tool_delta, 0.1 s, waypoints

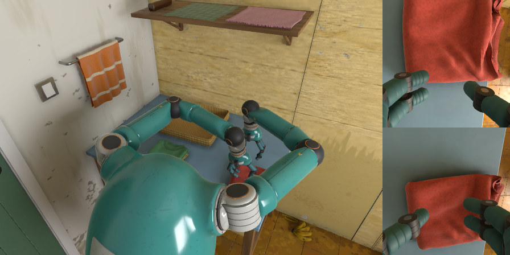R 243 817 869, 10 99 -10, 89 -13 -43, 40, tips 0 -29 146, 12 28 147, -12 28 147. L 188 819 754, 23 97 11, 88 -16 -45, 40, tips 0 29 146, 12 -28 147, -12 -28 147. Base. Camera 1718, -2 60 80, 100 4 0

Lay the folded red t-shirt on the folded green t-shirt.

R500471496499500499502t500499500i500501500m500500500 L501471495502500501502t500501500i500500500m500500500 B500500500
